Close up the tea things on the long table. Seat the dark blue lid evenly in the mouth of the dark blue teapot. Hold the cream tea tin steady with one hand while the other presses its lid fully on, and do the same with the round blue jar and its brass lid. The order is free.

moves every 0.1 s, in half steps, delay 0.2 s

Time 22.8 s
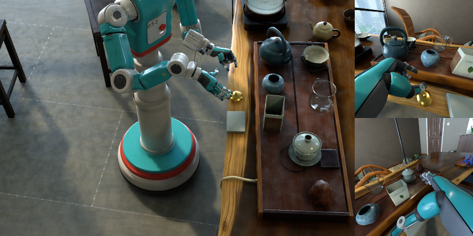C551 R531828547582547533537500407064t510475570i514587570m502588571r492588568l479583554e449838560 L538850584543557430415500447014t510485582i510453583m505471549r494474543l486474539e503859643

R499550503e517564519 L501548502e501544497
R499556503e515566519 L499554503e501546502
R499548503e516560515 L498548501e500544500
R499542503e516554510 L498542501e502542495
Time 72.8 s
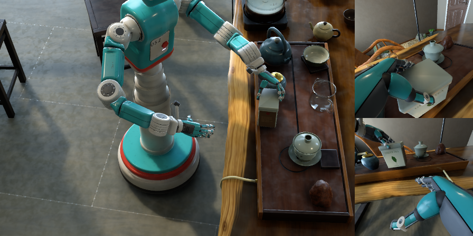C551 R511860532546554570584500445064t510485577i514575580m503577579r492578576l481576562e436840549 L571845541493574433402509519061t510507581i513436583m502437583r492438580l481428565e535839616

L505514502
Ri500502498 L502508504
Ri500502498 Lt495486502m500508500r500505500l499500500
Ri500502498
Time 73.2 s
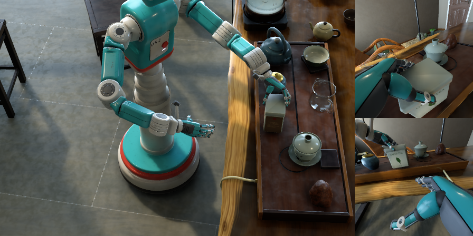C551 R511860532546554570584500445064t510485577i514575580m503577579r492578576l481576562e436840549 L572847540494574433402509519061t513507581i513436583m503437583r492438580l482428565e535838615

Ri500502498 L499504507t493486501
Ri500502498
Ri500503498 Lt493486502m501508500r501505500l499499499
hold
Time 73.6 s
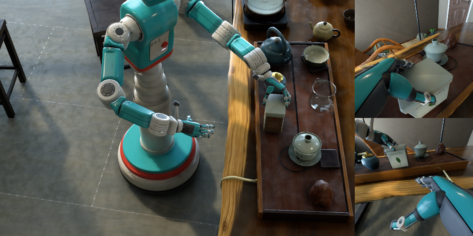C551 R511860532546554570584500445064t510485577i513575580m503577579r492578576l481576562e437840549 L572847540494574433402509519060t512507581i513436583m502437583r492438580l482428565e535838615

Ri501503498 Lt492487501i501508502
hold
hold
Ri500502498
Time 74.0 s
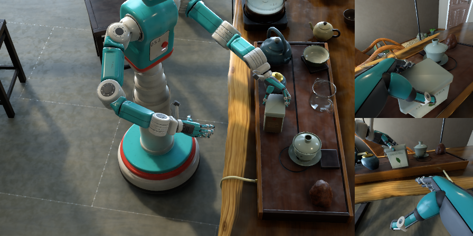C551 R511860532546554570584500445064t510485577i514575580m503577579r492578576l481576562e437840549 L572847540494574433402509519061t512507581i514436584m503437583r493438580l482427565e535838614

Ri500502498
Ri500502498
Ri500502498
Ri500502498
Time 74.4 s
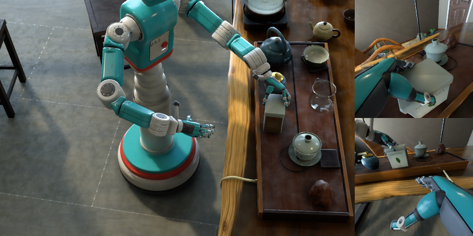C551 R511860532546554570584500445064t510485577i514575580m503577579r492578576l481576562e437840549 L572847540494574433402509519061t511507581i515436584m503437583r493438580l482427565e535838614

Ri500502498
Ri500503498
Ri500503498 Lt491486501i499508501l499499499
hold
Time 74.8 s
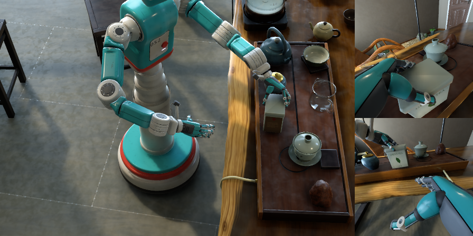C551 R511860532546554570584500445064t510485577i514575580m503577579r492578576l481576562e437840549 L572847540494574433402509519061t511507581i515436584m503437583r493438580l482427565e535838615

hold
Ri500502498
Ri500502498
Ri500502498
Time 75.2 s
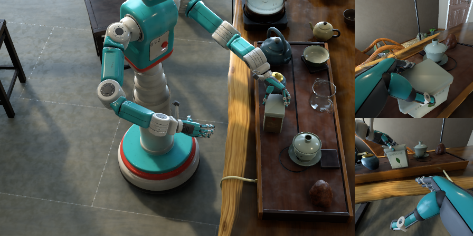C551 R511860532546554570584500445064t510485577i514575580m503577579r492578576l481576562e437840549 L572847540494574433402509519061t511508581i515436584m503438583r493438580l483427564e535838615

Ri500502498
Ri500502498
Ri500503498
Ri500503498
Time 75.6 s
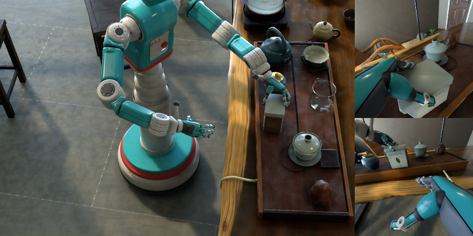C551 R511860532546554570584500445064t510485577i513575580m503577579r492578576l481576562e437840549 L572847540494574433402509519061t511508581i515436584m503438583r493438580l483427564e535838615

hold
hold
Lt493486502m501507500r501506501l498500500
hold
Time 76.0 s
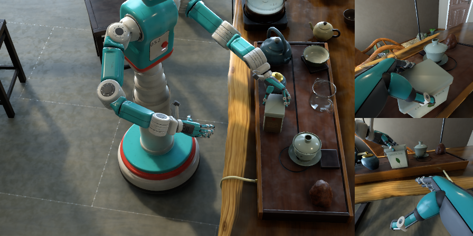C551 R511860532546554570584500445064t510485577i513575580m503577579r492578576l481576562e437840549 L572847540494574433402509519061t510508581i515436584m503438583r493438580l482426564e535838615

hold
Lr500503500
hold
hold
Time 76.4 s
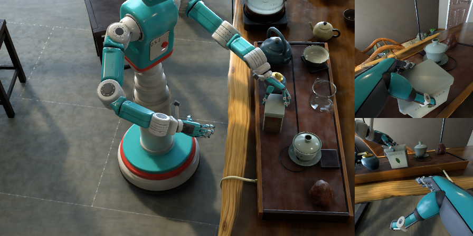C551 R511860532546554570584500445064t510485577i513576579m503577579r492578576l481576562e437840549 L573847540494574433402509519062t510509581i514437584m503438584r493439581l482427565e535838615

Ri500502498
Ri500501498
hold
Ri501502498
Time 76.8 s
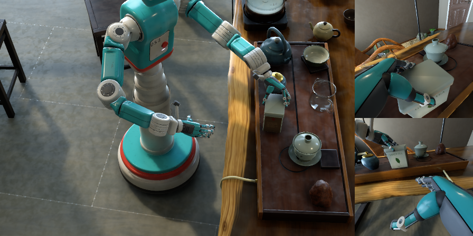C551 R511860532546554570584500445064t510485577i513575580m503577579r492578576l481576562e437840549 L572847540494574433402509519062t510509581i514437584m503438584r493439581l482427564e535838614

Ri501502498 Lt495485502m500505500l499499499
Ri501502498
Ri500502498
Ri500502498
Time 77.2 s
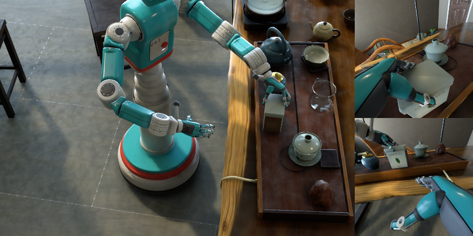C551 R511860532546554570584500445064t510485577i514575580m503577579r492578576l481576562e437840549 L572847540494574433402509519061t510508581i514437584m503438584r493438581l482427564e535838614

Ri500503498 Lm501507499
Ri500503498
hold
hold
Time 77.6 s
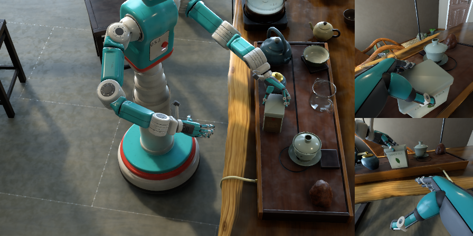C551 R511860532546554570584500445064t510485577i514575580m503577579r492578576l481576562e437840549 L572847540494574433402509519061t510508581i514437584m503438584r493438581l482426564e535838615

Ri500502498
Ri500502498
Ri500502498
Ri500502498 L498504505
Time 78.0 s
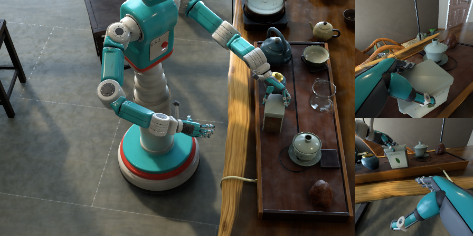C551 R511860532546554570584500445064t510485577i514575580m503577579r492578576l481576562e437840549 L572847540494574433402509519061t510508581i514436584m503438584r493438581l482426564e535838615

Ri500502498 L498504501505498498500
Ri500502498 L497504499509500496500t497491502i499505501m500504500r500503500l499500500
Ri500503498 L496504502505500498500t499498500i500501500m500501500r500501500l499500500
Lt500501500i500498500m500498500r500498500l500499499
Lt500503499i500496499m500496500r500496500l500498498
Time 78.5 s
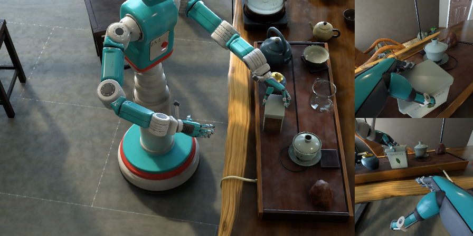C551 R511860532546554570584500445064t510485577i514575580m503577579r492578576l481576562e437840549 L572848539495577436402510519062t511509581i514436584m503438584r492438581l482426564e533836613

Lt499505498i500492497m500491499r500492499l500494495
Lt498507495i500484491m500487495r500487496l498491491
Li500490494r500488496
Lt499503498i500495497l499497497
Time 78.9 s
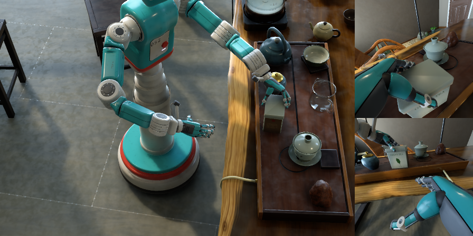C551 R511860532546554570584500445064t510485577i513575580m503577579r492578576l481576562e437840549 L572848539495577436402510519063t511514579i514431582m503431583r492432580l482424562e533836613

Lt500499501r499497498l501504504
Ri500502498 Lt500497502l501506506
Ri500501498 Ll501505505
Ri500501498
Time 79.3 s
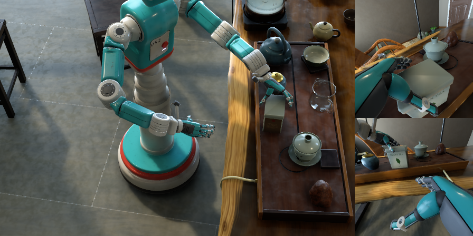C551 R511860532546554570584500445064t510485577i513576579m503577579r492578576l481576562e436840549 L572848539495577436402510519063t510517577i514423578m503423579r492423576l481422560e533836613

Ri501502498 L499496507
L497490508
L496482506
L493466508
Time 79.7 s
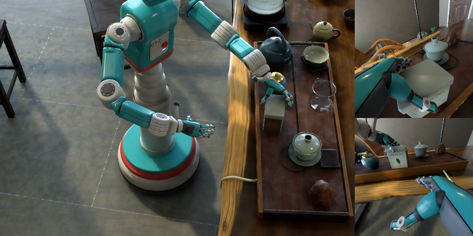C551 R511860532546554570584500445064t510485577i514575580m503577579r492578576l481576562e436840549 L572847539495577436402510519063t510515577i514423578m503423579r491422576l481424562e534836613

Ri500502498 L484456514496500502500
Ri500502498 L464462527493498503500e516516521
Ri500502498 L444476541490494507500
Ri500502498 L426494554486492508500
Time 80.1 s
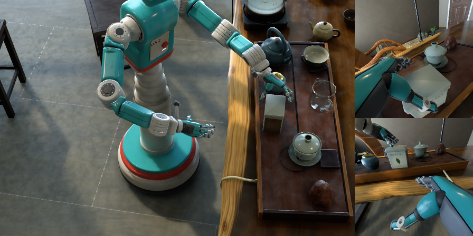C551 R511860532546554570584500445064t510485577i514575580m503577579r492578576l481576562e436840549 L569840541495575434402509518063t510515577i514423578m503423579r491422576l481424562e536836615

Ri500502498 L414506561484492507500
Ri500502498 L410510563482492508500
Ri500503498 L411512560483492510500
Ri500503498 L414512557484492509500e485546525
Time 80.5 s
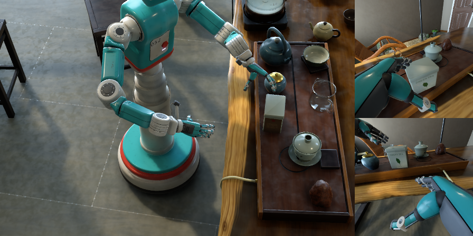C551 R511860532546554570584500445064t510485577i514575580m503577579r492578576l481576562e436840549 L552840552495567426401505511063t510515577i514423578m503423579r491422576l481424562e536850624

L422510551486494508500
L443506539489496505500
Ri500502498 L463502526493496503500
Ri500502498 L482502513
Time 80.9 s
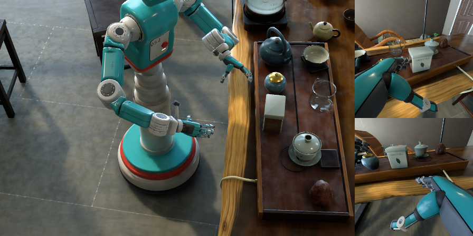C551 R511860532546554570584500445064t510485577i514575580m503577579r492578576l481576562e437840549 L537842562495559419400501507063t510515577i514423578m503423579r491422576l481424562e533858628

Ri500502498
Ri500502498
Ri500502498
Ri500502498
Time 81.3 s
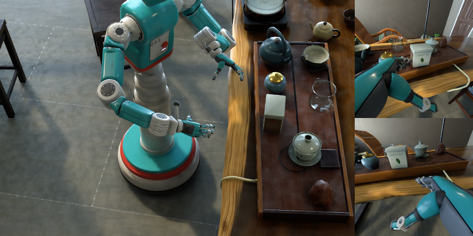C551 R511860532546554570584500445064t510485577i513575580m503577579r492578576l481576562e437840549 L534842564496557418400500505063t510515577i514423578m503423579r491422576l481424562e532860628

Ri500503498
L502498504
hold
hold
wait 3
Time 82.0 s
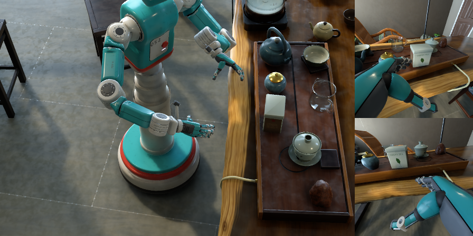C551 R511860532546554570584500445064t510485577i513575580m503577579r492578576l481576562e437840549 L534842564496557418400500505063t510515577i514423578m503423579r491422576l481424562e532859628

hold
Ri500502498
Ri500502498
Ri500501498
